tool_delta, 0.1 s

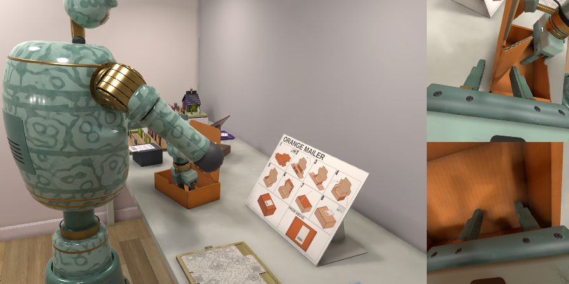R -81 640 1350, 14 98 11, 63 0 -78, 60. L -88 528 1520, 51 59 -63, -78 0 -63, 47. Base. Camera 1456, 1 30 96, 100 -3 0

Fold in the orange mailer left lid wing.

R499500507501500500500 L480499473500496499538 B500500500
